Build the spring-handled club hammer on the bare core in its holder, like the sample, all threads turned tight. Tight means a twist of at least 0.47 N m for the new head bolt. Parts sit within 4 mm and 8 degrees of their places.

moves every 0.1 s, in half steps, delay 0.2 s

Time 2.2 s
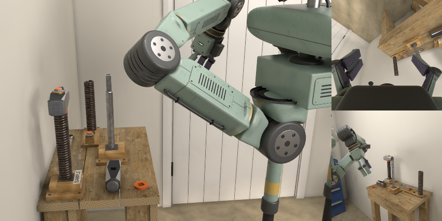C519 R519572543462590522446498416120e492541457

hold
R500494500
R500480500e500482500
R500464500e500464500
R500458500e500454500
R500464500e500458500
R500474500e500472500
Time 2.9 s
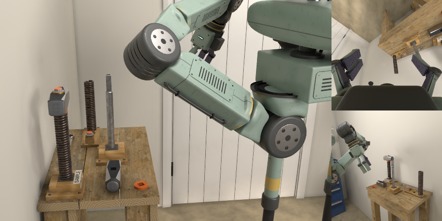C519 R519567543462590522446498416120e493537457

hold
hold
hold
hold
R502494498501502494494
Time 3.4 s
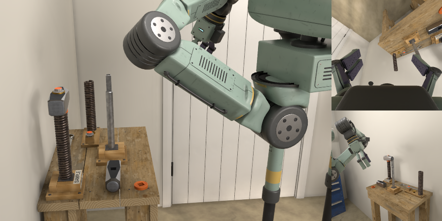C519 R519563543462590522446498416120e492531457

R503488493503504485487
R503478487504506472500
R506470478505510458484
R508458470508514445500e467572479
R506452464509516437493e471574471
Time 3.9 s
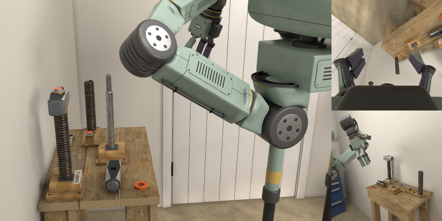C519 R519559541476594526444508418106e490535455

R508448459510520432500e487560458
R509444457512522434491e493554457
R511442455515526435500e485562479
R511440455515530435490e478572501
R512442452511534438500e476572520
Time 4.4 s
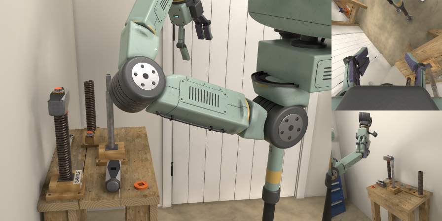C519 R522545530535587534446548431090e485552446

R516442450511538440490
R517448447510546445500
R519454445507552449491
R517462445505556456500
R514470442504562462491
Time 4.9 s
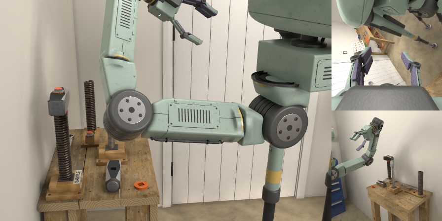C519 R525531517583551519461580455075e479570450

R510484441501568469500
R505494439501572477493
R497504441501574485500
R492512444503574493500e500534592
R488516454504568501500e512558639
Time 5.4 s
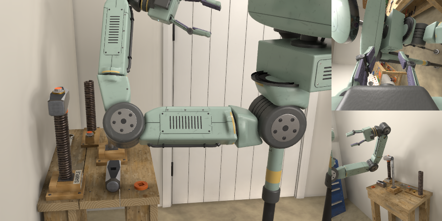C519 R527525501591525468467592478060e476582466

R484520463507558505500e530568676
R481522469510550508500e549562676
R477526468513552512500e570542679
R475530469518554515500e581524663
R467536470522558518500e590508648
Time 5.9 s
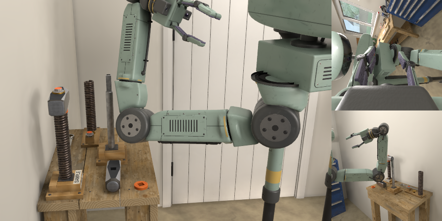C519 R522529490563530428460592504060e481596501

R459540472527560521500e595488633
R452544476534562523500e600474621
R449548482538560524500e596462602
R446548489542556526500e585452580
R445548492545552527500e590444573
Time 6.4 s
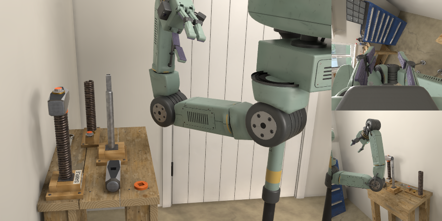C519 R511539482514556418459579546060e504596537

R444546496547550529500e603426570
R443544500550548530500e612416564
R442542505552544530500e609404548
R440544505553544529500e612388533
R446538508547538529500e606388516
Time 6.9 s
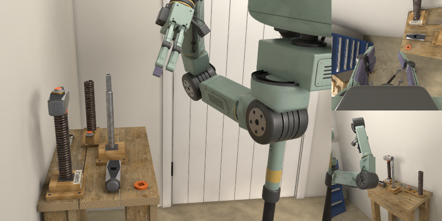C519 R496551481467581452475542587060e528581556

R453534510542530526500e598390501
R465526510533522519500e572412490
R479518507523514513500e537446490
R490510502512508510500e513476493
R496504501e506492499
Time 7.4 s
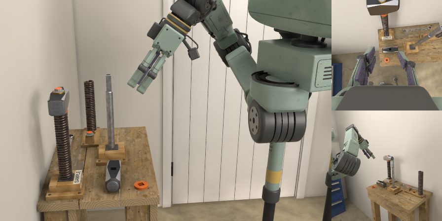C519 R484560483442582496498504600060e552554559

hold
hold
hold
B499498496
B496492485
B491483469
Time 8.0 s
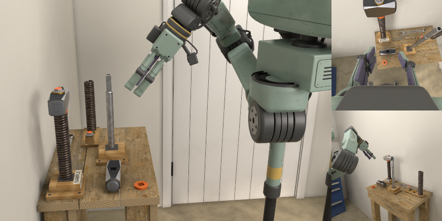C519 R483561484440580500500500600060e554551558

B485474453
B481468442
B479465435
B479464433
B480466436
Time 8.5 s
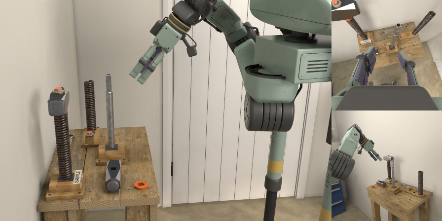C519 R485561517440580509515500599060e564551576

B483471447
B487478458
B492486474
hold
hold
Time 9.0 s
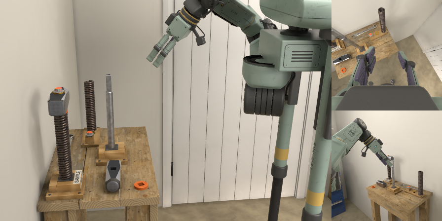C519 R496561560443580520534501594060e586551605

hold
hold
hold
hold
hold
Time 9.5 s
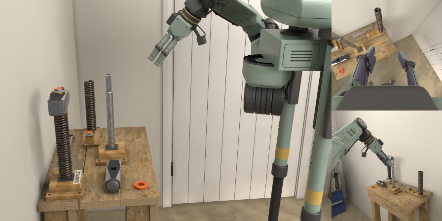C519 R496561561443580521535500594060e588551606

R492506502
R478514503
R458528505500500502500
R440538507501500504500
R424550510503500505500
R414556511504500507500
